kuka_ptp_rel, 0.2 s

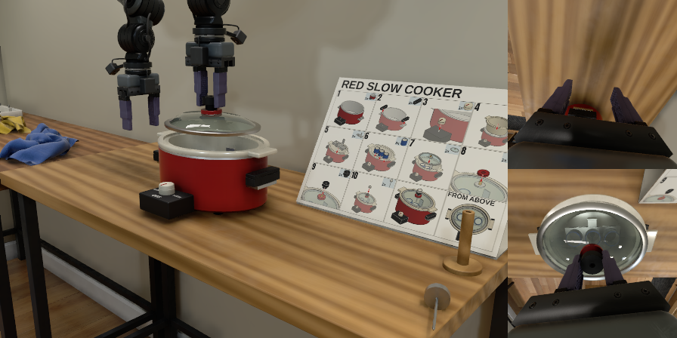R joints 97 31 -122 126 -63 -11 -13, 332 -145 222, 0 0 -100, 23 -97 0, 37. L joints 80 27 -118 116 -64 -21 90, 320 121 141, 0 0 -100, 100 8 0, 72. Torso joints 696. Base. Camera -361 -991 369, 67 69 -26, 72 -70 0

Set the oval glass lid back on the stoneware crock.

R: PTP_REL {A1 -1.67, A2 -0.39, A3 -0.92, A4 -1.23, A5 1.09, A6 -1.54, A7 -3.02}
R: GRIP(27.0)
